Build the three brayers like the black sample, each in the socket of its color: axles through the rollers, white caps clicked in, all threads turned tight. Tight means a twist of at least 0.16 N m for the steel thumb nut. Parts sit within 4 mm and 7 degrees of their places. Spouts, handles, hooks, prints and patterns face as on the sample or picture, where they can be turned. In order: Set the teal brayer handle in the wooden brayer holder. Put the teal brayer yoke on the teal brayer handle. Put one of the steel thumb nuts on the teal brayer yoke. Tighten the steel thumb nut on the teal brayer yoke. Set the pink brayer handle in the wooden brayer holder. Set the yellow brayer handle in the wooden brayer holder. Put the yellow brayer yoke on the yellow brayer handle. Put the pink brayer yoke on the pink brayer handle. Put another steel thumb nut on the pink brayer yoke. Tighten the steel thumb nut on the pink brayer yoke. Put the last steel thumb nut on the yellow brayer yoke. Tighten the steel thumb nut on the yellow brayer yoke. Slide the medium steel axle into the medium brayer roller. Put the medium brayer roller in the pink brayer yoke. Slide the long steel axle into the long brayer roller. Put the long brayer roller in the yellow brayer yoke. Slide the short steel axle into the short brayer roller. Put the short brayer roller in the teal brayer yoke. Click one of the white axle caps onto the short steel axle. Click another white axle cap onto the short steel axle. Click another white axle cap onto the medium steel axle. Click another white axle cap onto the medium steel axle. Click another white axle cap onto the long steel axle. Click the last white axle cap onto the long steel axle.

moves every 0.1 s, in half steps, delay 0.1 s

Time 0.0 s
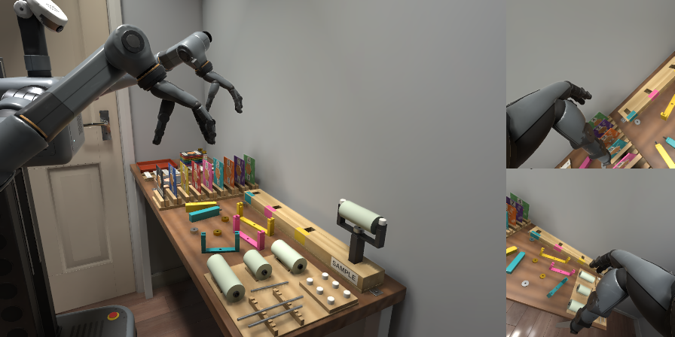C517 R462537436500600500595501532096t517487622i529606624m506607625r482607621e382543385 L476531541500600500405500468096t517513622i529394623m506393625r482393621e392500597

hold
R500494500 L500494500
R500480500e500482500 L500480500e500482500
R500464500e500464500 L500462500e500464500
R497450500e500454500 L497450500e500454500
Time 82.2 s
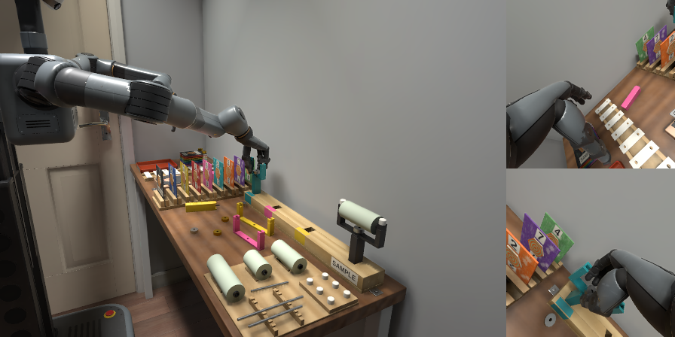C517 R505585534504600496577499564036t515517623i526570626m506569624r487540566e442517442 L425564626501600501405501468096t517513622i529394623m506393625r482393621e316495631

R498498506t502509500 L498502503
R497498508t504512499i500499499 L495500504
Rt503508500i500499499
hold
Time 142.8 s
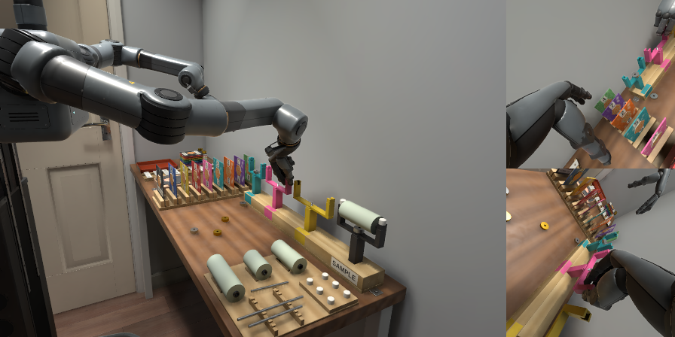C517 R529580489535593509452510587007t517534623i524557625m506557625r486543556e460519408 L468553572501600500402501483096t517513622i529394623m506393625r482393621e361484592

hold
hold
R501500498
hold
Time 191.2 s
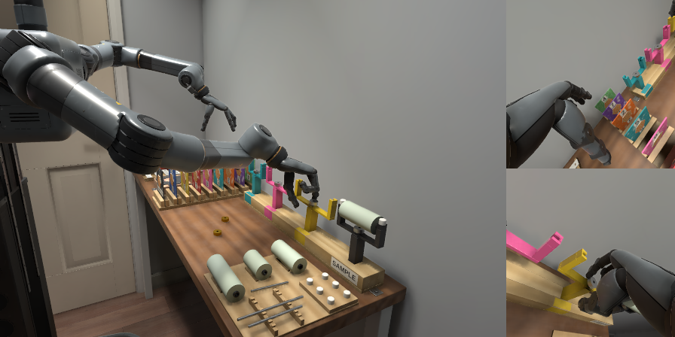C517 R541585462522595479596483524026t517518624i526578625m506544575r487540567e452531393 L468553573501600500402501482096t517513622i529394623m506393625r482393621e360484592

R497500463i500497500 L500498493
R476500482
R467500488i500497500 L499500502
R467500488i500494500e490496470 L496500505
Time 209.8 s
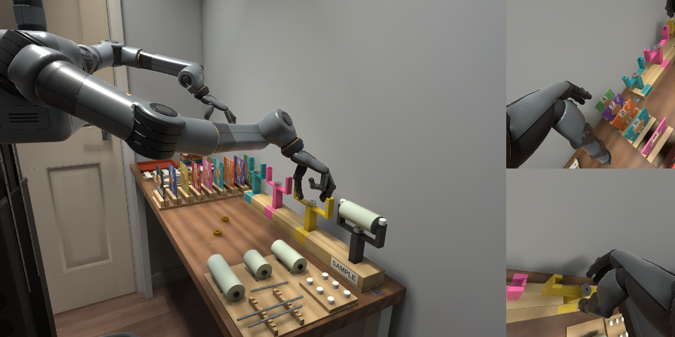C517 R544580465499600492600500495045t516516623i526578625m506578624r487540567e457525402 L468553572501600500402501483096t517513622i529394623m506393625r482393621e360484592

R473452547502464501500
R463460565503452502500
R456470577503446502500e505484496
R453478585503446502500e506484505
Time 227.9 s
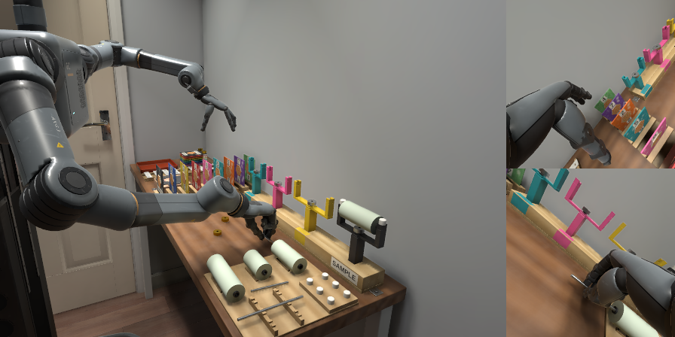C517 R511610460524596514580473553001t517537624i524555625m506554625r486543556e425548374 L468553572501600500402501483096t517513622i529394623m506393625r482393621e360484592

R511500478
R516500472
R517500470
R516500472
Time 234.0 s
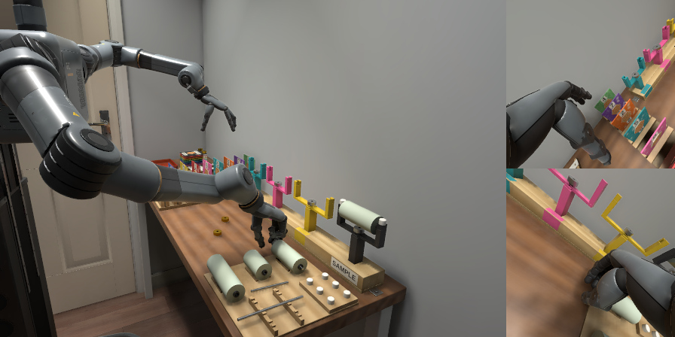C517 R513610449499600500588501548017t516530624i525564625m506563625r487540567e437533371 L468553572501600500402501483096t517513622i529394623m506393625r482393621e360484592

hold
R499496502t500496500i500504500m500505500
R498492503t500490500i501510500m500510500
R495484506t500485500i501515500m500515500
R497474508t500482500i502517500m500517500
R503464500500502500500t500481500i502518500m500518500
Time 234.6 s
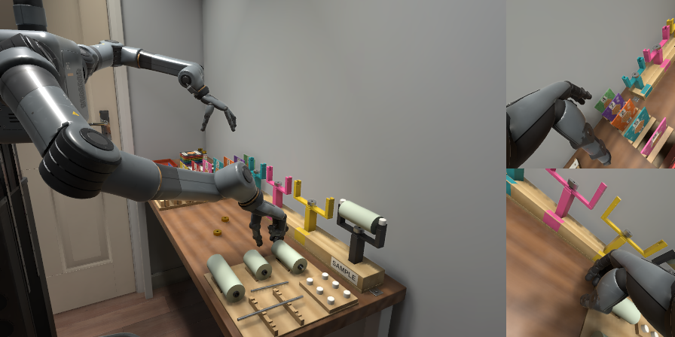C517 R512608450499600500588501548039t516520624i526575625m506575625r487540567e438532370 L468553572501600501402501483096t517513622i529394623m506393625r482393621e360484592

R511458488t500484499i501514499m500515499
R526462467i501509499
R541472451t500495500
R548488441
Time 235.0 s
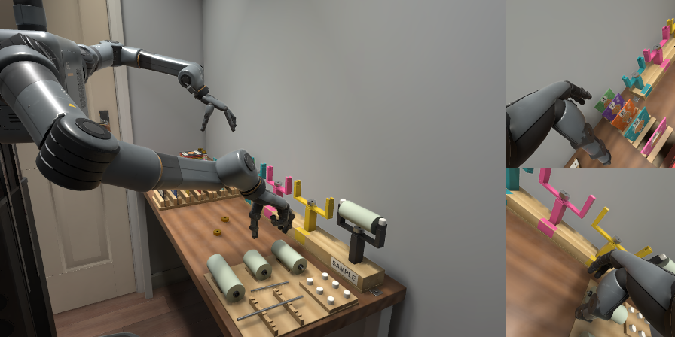C517 R516600446499600500588500547073t516502623i528591625m506592624r487540567e439526367 L467553572501600500402501483096t517513622i529394623m506393625r482393621e360484592

R548500441500502500500
R537508453
R524508470e504490501
R511506485e504492501
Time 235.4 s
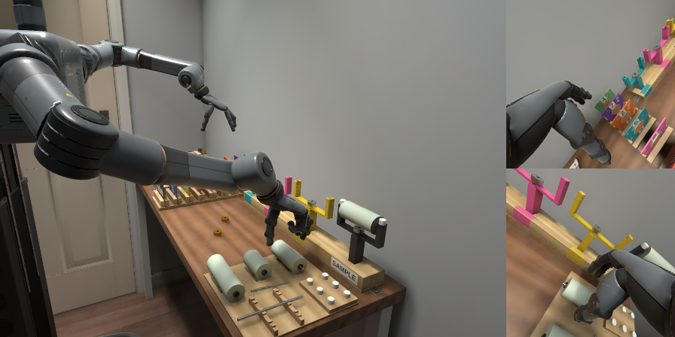C517 R525600435499600500588501547075t516501624i528592624m506592624r487540567e440523367 L468553572501600501402501483096t517513622i529394623m506393625r482393621e360484592

hold
hold
hold
R500506500t501503499i499494500m500495500
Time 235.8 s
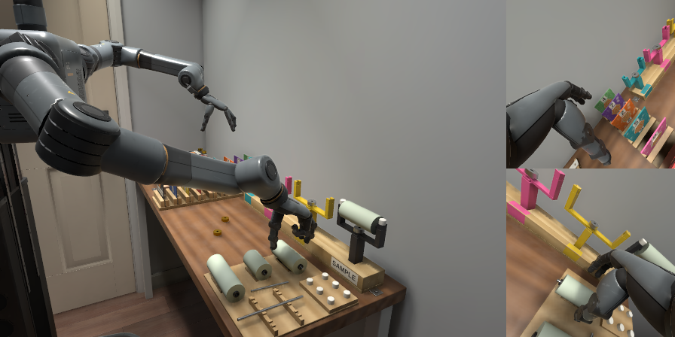C517 R526600433499600500589501546075t516501624i528592624m506592624r487540567e440523367 L468553572501600500402501483096t517513622i529394623m506393625r482393621e360484592

R500514500
R499524502500498500500t500504499i499494500m500495500
R499530502t500506500i499494500m500495500
R500534500t500507500i499494500m500495500
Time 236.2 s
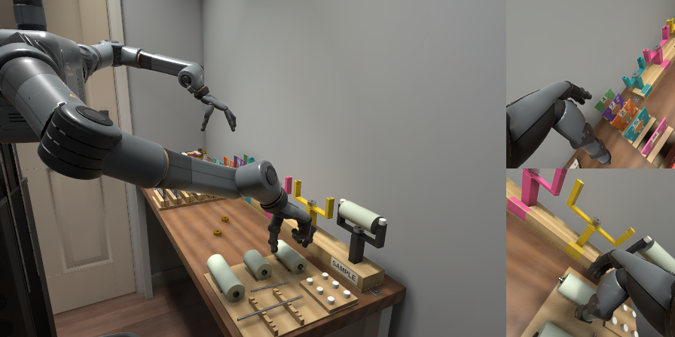C517 R526605434499600500588501547064t517505623i527585624m506587624r487540567e440525368 L468553572501600501402501483096t517513622i529394623m506393625r482393621e360484592

R500532500t500507500i499495500m500495500
R500524500t500506500i500495500m500495500
R500514500t500505500i500495500m500495500
Rt500504500i500495500m500495500
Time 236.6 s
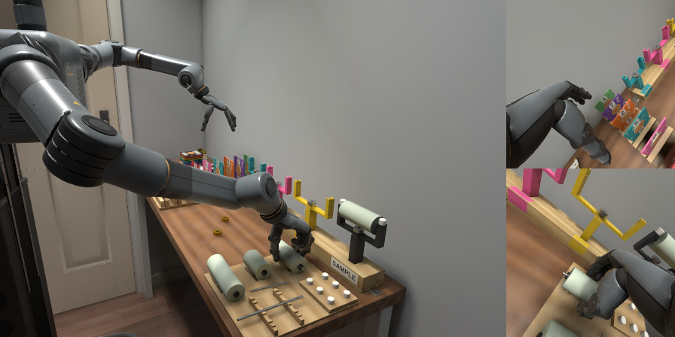C517 R526610434499600500588501547050t517513623i526578625m506580624r487540567e440528370 L468553572501600501402501483096t517513622i529394623m506393625r482393621e360484592

Rt500504500i500495500m500495500
Rt500504500i500495500m500495500
Rt500504500i500495500m500496500
Rt500499500i500501500m500496500
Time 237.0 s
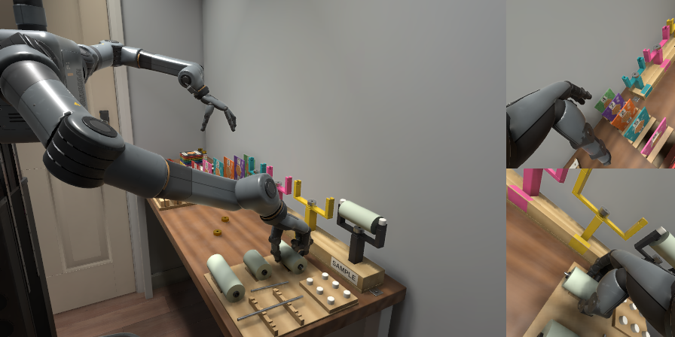C517 R526610434499600500588501547041t517516623i526574625m506575624r487540567e440528370 L468553572501600501402501483096t517513622i529394623m506393625r482393621e360484592

Ri500501500m500496500
Rt500503500i500498500m500499500
Rt501512499i499493499m500496499r500500498
Rt501519497i499490498m500493497r500500497
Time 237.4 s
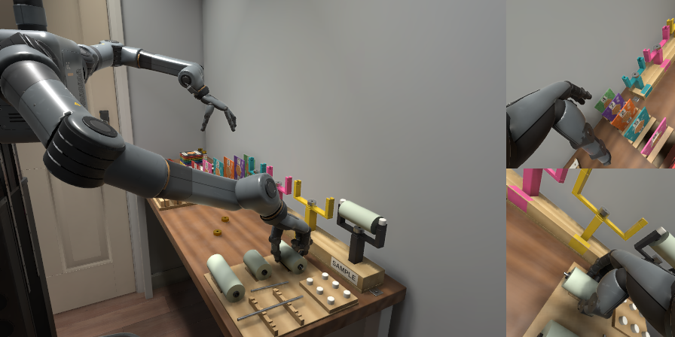C517 R526610434499600500588501547040t517517623i526573625m506573625r487540567e440528370 L468553572501600500402501483096t517513622i529394623m506393625r482393621e360484592

Rt501520496i499490498m500491497
Rt501520496i499489498m500490497r500500497
R500492500r500500497
R499482502
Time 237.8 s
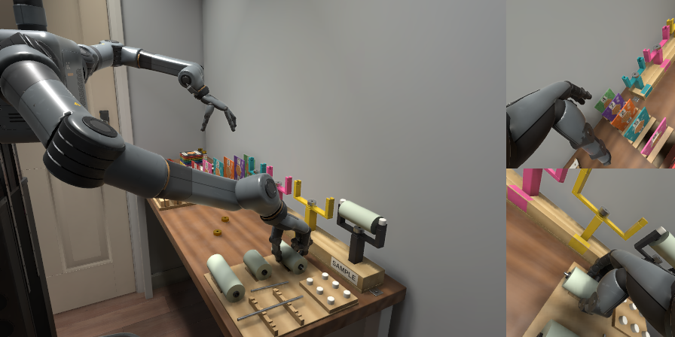C517 R526610434499600500588501547038t516518623i526572625m506573624r487540563e440528370 L468553572501600500402501483096t517513622i529394623m506393625r482393621e360484592

R501462506t502520496r500500497
R501442513
R498422526
R496414539500500500500r500501497
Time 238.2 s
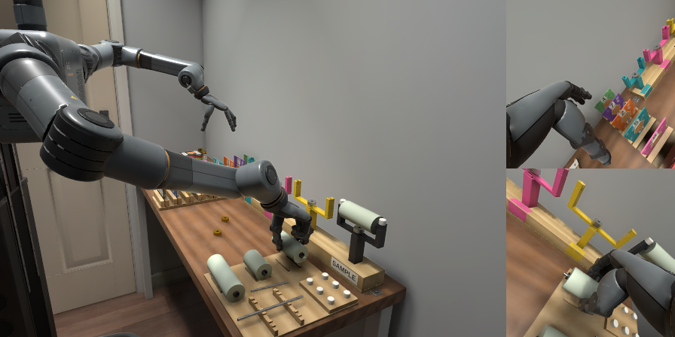C517 R526599436499600500588500547038t516518623i526572625m506573624r487540560e440523368 L468553572501600501402501483096t517513622i529394623m506393625r482393621e360484592

R497412555
R498420568e524480518
R498426578e532482528
R496432584t503520496m500491498r500501499
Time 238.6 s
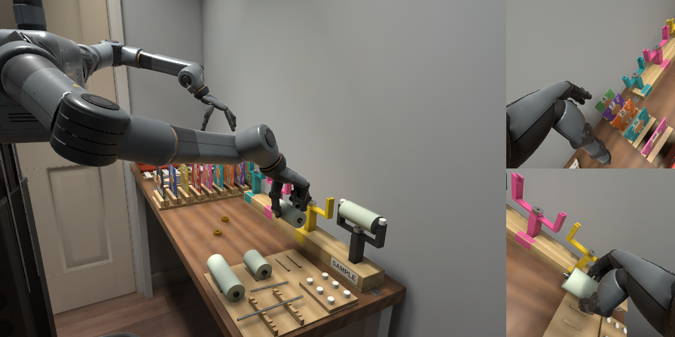C517 R526582450500600500588500547038t516518623i526572625m506573624r487541557e445519371 L468553572501600501402501483096t517513622i529394623m506393625r482393621e360484592

R495440588
R496446591
R496452594500502500500
R495458598
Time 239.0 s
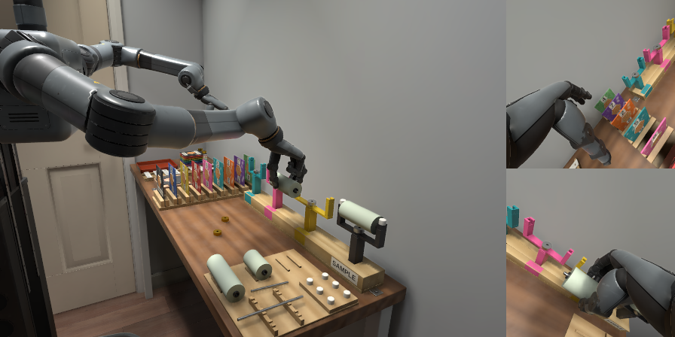C517 R525570469499600500588500547038t517518623i526572625m506572624r486542557e453519382 L468553572501600501402501483096t517513622i529394623m506393625r482393621e360484592

R496466601
R496474601e529498578
R495492598e524500579
R496510591e517506579
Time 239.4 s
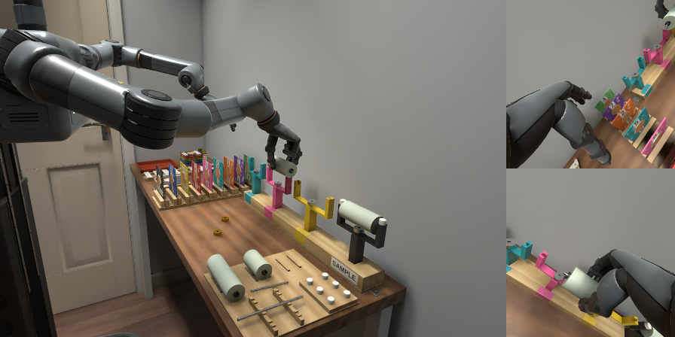C517 R524565491499600500589501546038t517518623i526572625m506572624r486542557e459519399 L468553572501600501402501483096t517513622i529394623m506393625r482393621e360484592

R495526571
R497532548
R500528524
R500518507
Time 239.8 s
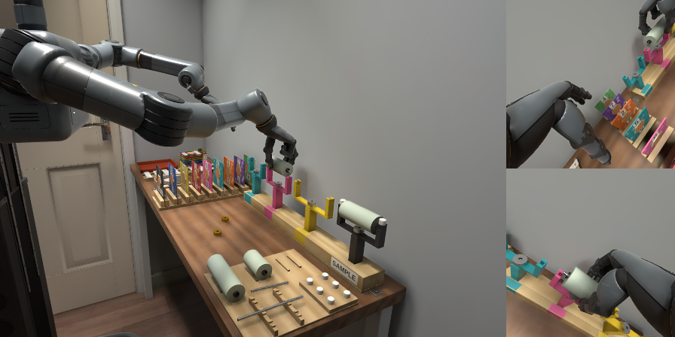C517 R523571503499600500589501546038t517518623i526572625m506572624r486542557e459522410 L468553572501600500402501483096t517513622i529394623m506393625r482393621e360484592

hold
R498500499
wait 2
R500500500
R500504500500502500500
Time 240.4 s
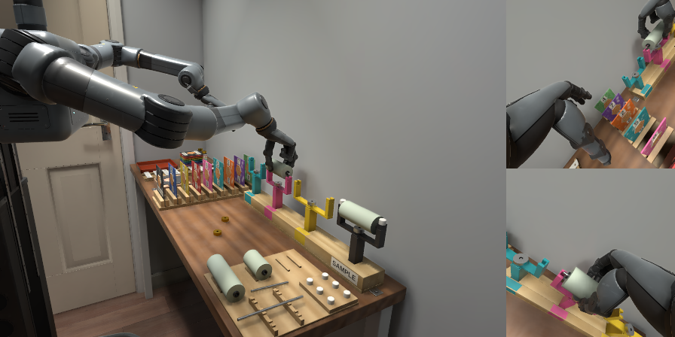C517 R523572502500600500589500546038t517518623i526572625m506572624r486542557e459523410 L468553572501600500402501483096t517513622i529394623m506393625r482393621e360484592

R499506502500504500500
R499508502
R500510500
R500510500
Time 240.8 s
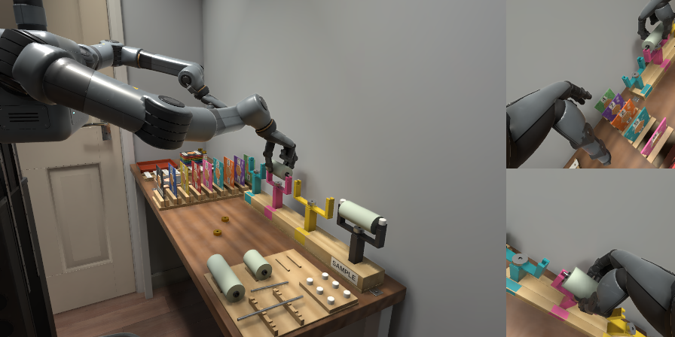C517 R523574503499600500589500545038t517518623i526572625m506572624r486542557e459524411 L468553572501600500402501483096t517513622i529394623m506393625r482393621e360484592

R500510500
R500510500500498500500
R498510499500494500500
R498508499500492500500
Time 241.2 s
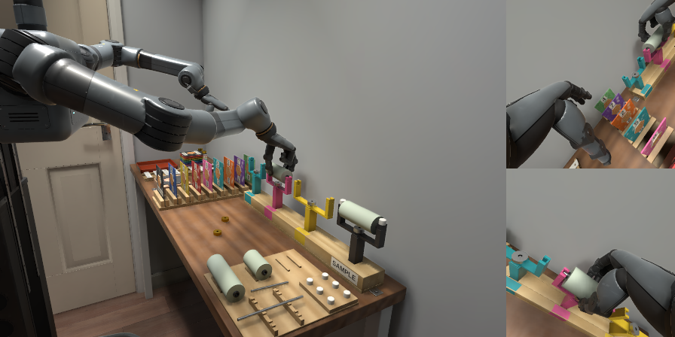C517 R524577503499600500589500546038t517518623i526572625m506572624r486542557e458525411 L468553572501600500402501483096t517513622i529394623m506393625r482393621e360484592

R500504500500494500500
R500500500
hold
hold
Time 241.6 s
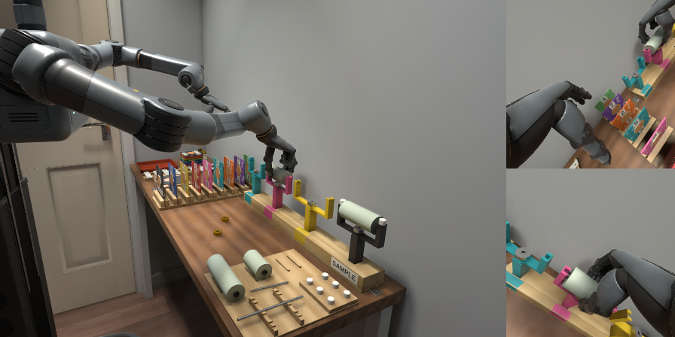C517 R523578503499600500587500549038t517518623i526572625m506572624r486542557e458525411 L468553572501600501402501483096t517513622i529394623m506393625r482393621e360484592

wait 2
Rt500510499i500495499m500496499
Rt501500500i500499500m500499500
Rt500499500i500501500m500501500
Rt500499500i500502500m500502500
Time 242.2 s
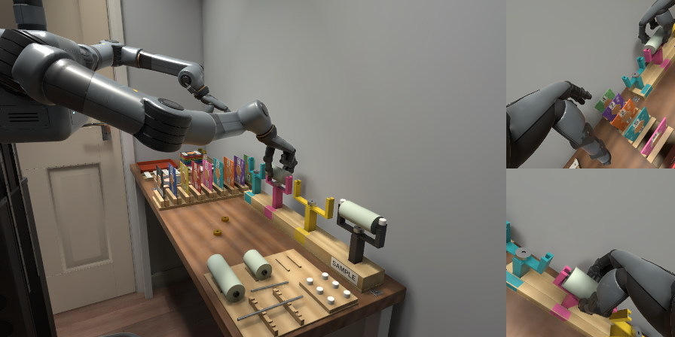C517 R523578503499600500587500549041t517515624i526573625m506573625r486542557e458525411 L468553572501600500402501483096t517513622i529394623m506393625r482393621e360484592

Rt500499500i500503500m500503500
Rt500498500i500503500m500503500
Rt500494500i501507500m500507500r500499504
Rt500496500r500499505
Rt500498500r500499505
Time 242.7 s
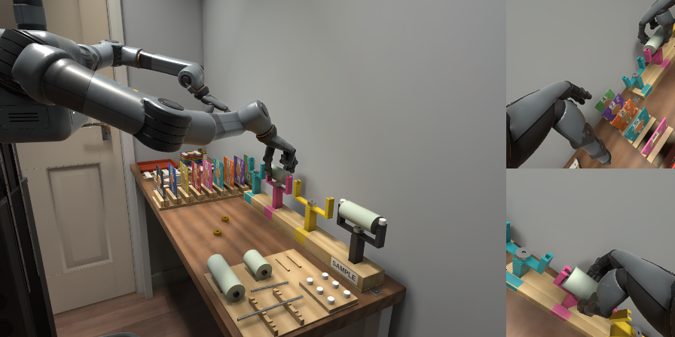C517 R523578503499600500587500549050t517512624i526578625m506579625r487542558e458525411 L468553572501600500402501483096t517513622i529394623m506393625r482393621e360484592

Rm500502500r500499506
Rr500499505
hold
Rr500500502
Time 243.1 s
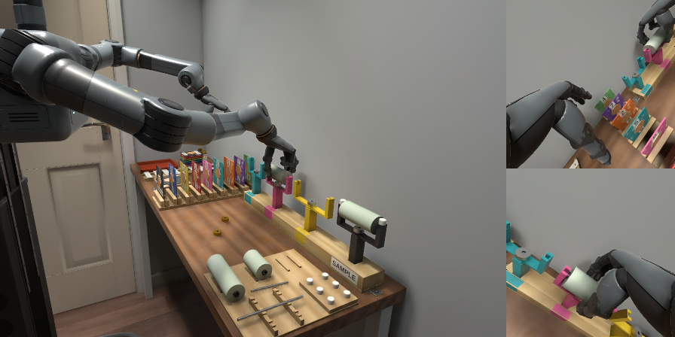C517 R523578503499600500587500549054t517511624i527581625m506582625r487540565e458525411 L468553572501600500402501483096t517513622i529394623m506393625r482393621e360484592

hold
hold
R500494500
R500486500
R500474500
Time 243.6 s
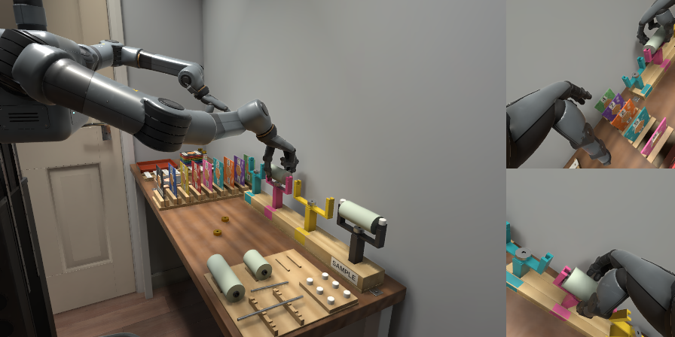C517 R523576503499600500587500549054t517511624i527581625m506582625r487540566e459524411 L468553572501600500402501483096t517513622i529394623m506393625r482393621e360484592

R500468500
R500472500500498500500
R500480500
R500488500
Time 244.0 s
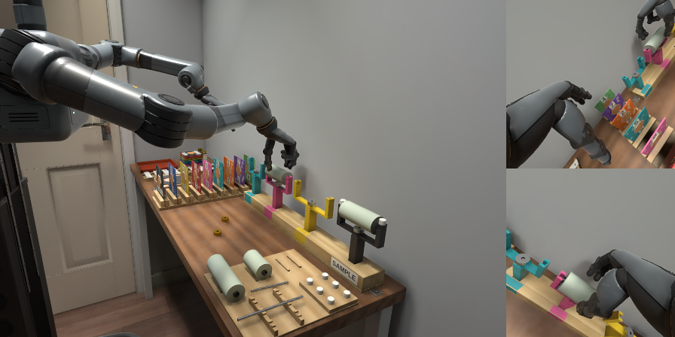C517 R523571503500600500587500550054t517511624i527581625m506582625r487540566e459522410 L468553572501600500402501483096t517513622i529394623m506393625r482393621e360484592

hold
hold
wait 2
Re490526507
Re481548513
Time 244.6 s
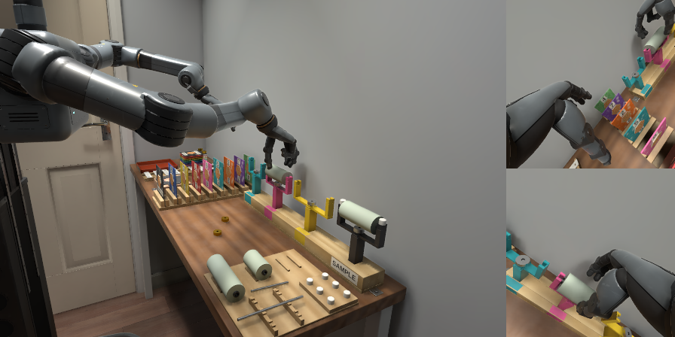C517 R524570503500600500587500550054t517511624i527581625m506582625r487540566e459524411 L468553572501600500402501483096t517513622i529394623m506393625r482393621e360484592

Re476554520
Re475548521
Re481534516
R498502499
